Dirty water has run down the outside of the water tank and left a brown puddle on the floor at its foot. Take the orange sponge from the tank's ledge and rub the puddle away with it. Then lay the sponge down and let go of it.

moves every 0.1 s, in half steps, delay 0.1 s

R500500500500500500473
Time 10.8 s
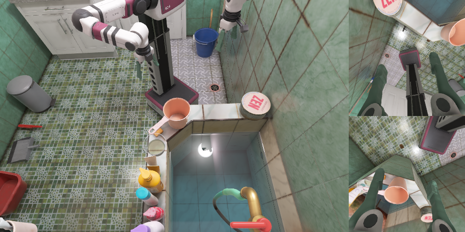C559 R452677426500600500571500570100e395612438 L547651437500600500429500430100e545613495

R500502498500506498500 L502500500
R501508494503516496500 L506500499
R502514488503526495500 L513502498498498502500
R503522482504536493500 L519504498
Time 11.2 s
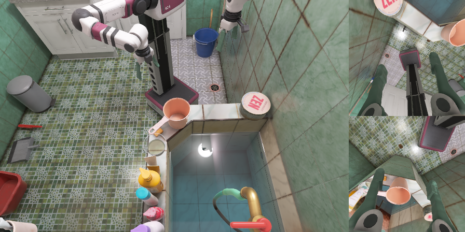C559 R452678425502600501577498564100e395612439 L548651437500600500429500430100e545613495

R505528476506550489500 L525506497498498502500
R503534472509560487500 L529504496496498501500
R502538470509566487500 L533504498496498501500
R502538468509568485500 L532504502498498502500
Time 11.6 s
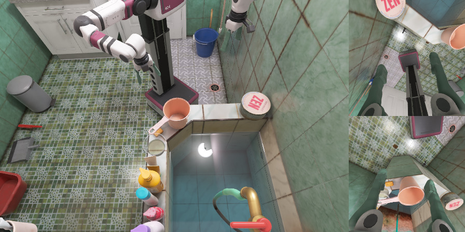C559 R453685420511599504595488529086e393620439 L554652437499600497430497429100e547611496

R500536467507566485500 L531502506
R500536467507566485500 L531500510
R500536467509566484500 L532500512500498500500
R501536465510566482500 L532502514
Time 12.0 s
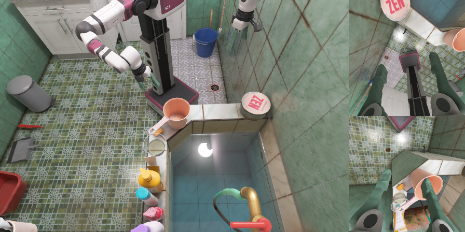C559 R453693413525597502594477477073e390628441 L561652438498600496431496428100e550609498

R501536465510566482500 L530500514
R501536465510564482500 L529500516502498502500
R497534465510564480500 L527500518
R494534466510566480500 L527500516
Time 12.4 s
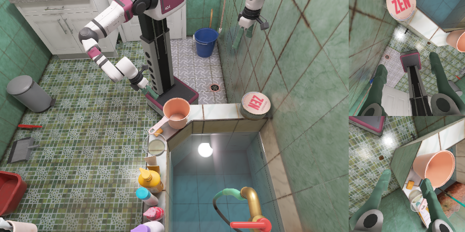C559 R453702405538592495567469433073e388637444 L568652441497600497432496427100e554610500

R496534467510564480500 L529502516
R494534466510564480500 L531502516500498500500
R492534466511564478500 L530502514
R492534466511564476500 L530502514500498502500
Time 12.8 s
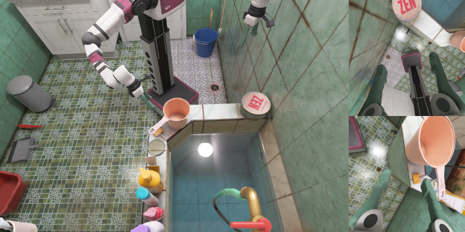C559 R452709397546587482521469407073e387645449 L574653445497600497432495427100e558612502

R493534464513562476500 L530500514498498502500
R491534464511562476500 L530500512
R491532464511562474500 L530502514
R489532465512562472500 L529500516498498500500
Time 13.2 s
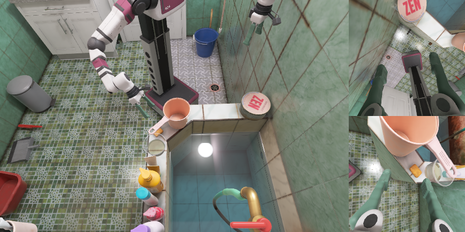C559 R450717389550580466470479407073e388655453 L581653448496600496433494426100e562612505

R488530469509556473500 L527500516
R491524474507548477500 L522500513
R494518480505538483500 L516500509
R494514487504526489500 L513500507
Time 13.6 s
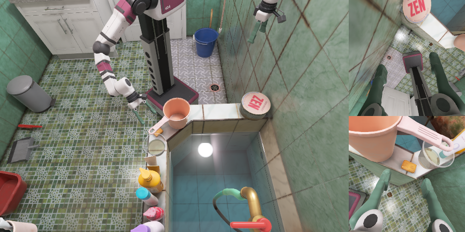C559 R448723383548573452433496425073e391663456 L586653451496600495434493425100e565613507

R495508493504516493500 L507500505
R499502496
hold
hold
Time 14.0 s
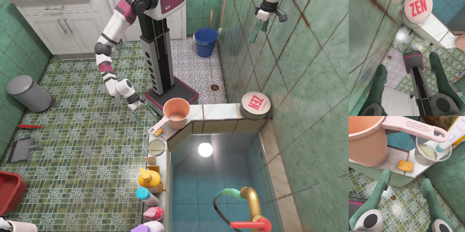C559 R447725381547572449426501433073e392665457 L587653451496600495434493425100e566613508

R500502500
R510510492498500500500
R522518480
R533530466496502497500
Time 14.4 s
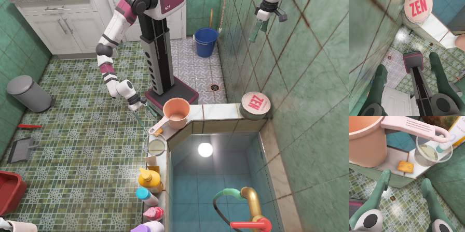C559 R449726380547572448426500433073e393666456 L587653452496600495434493425100e566613508

R541540457493502495500
R540542461
R533540468496502499500
R518530479
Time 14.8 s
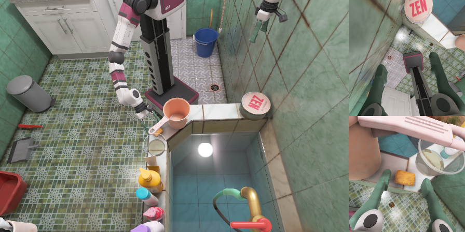C559 R457735371549569446426500433073e407675453 L587653451496600495434494425100e566613508

R508518491
R502508498
hold
hold
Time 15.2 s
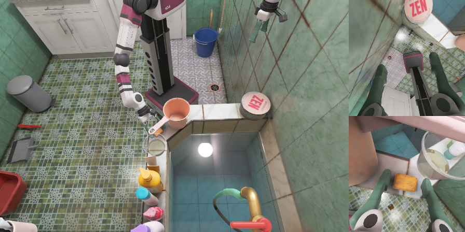C559 R459738369548568445425500434073e414678451 L587653451496600495434493425100e566613508

hold
R498504502500500500472
R497508504
hold
